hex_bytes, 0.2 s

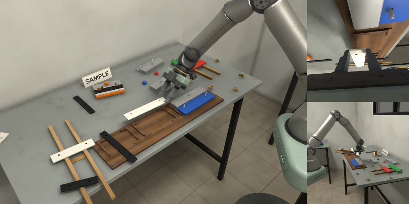R 45 692 932, -52 76 -39, 60 1 -80, 37. Camera 768, 0 61 79, 100 0 0

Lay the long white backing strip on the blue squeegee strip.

9F78B16207EA7FC7D0C15
